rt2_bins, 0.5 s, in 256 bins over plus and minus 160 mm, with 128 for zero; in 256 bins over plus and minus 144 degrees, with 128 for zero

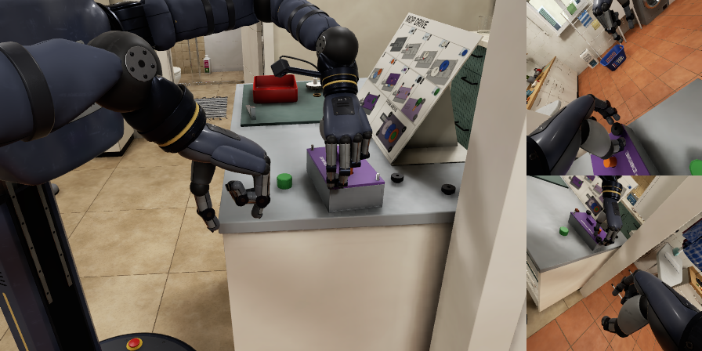R 452 -106 1006, 0 0 -100, 69 72 0, 27, tips 15 17 124, 15 75 125, 6 43 74, -10 41 66, -21 39 59. L 523 143 951, 0 0 -100, -36 93 1, 32, tips 15 -23 125, 24 -70 126, 6 -70 125, -10 -40 66, -21 -40 59. Base. Camera 655 -511 1286, -34 83 -45, 93 35 -4

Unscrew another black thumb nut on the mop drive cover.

0 128 128 128 128 128 128 184 128 128 128 128 128 128 128 128 128 128 128 128 128 128 128 129 128 128 128 128 90 168 128 128 128 128 128 128 128 128 128 128 128 128 128 128 128 128 128 128
